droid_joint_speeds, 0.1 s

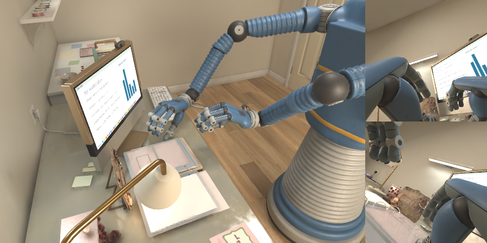R joints 87 23 24 57 -72 54 19, 950 -233 77, 63 44 -64, 53 37 77, 60, tips 27 32 198, 37 118 200, 7 118 200, -22 119 194. L joints 82 -10 44 81 -7 101 -29, 772 -147 140, 89 -18 -42, -45 -21 -86, 46, tips 26 -39 198, 37 -111 200, 7 -111 200, -22 -112 194. Torso joints 273. Camera 1159 733 815, -26 -79 -56, -94 33 -3

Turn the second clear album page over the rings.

[0.00, -0.01, 0.01, 0.01, 0.02, -0.01, -0.02, 0.61, 0.000, 0.000, 0.000, 0.000, 0.000, 0.000, 0.000, 0.000, 0.000, 0.000, 0.000, 0.000, 0.00, 0.00, 0.00, 0.00, 0.00, 0.00, 0.00, 0.70, 0.000, 0.000, 0.000, 0.000, 0.000, 0.000, 0.000, 0.000, 0.000, 0.000, 0.000, 0.000, 0.000]
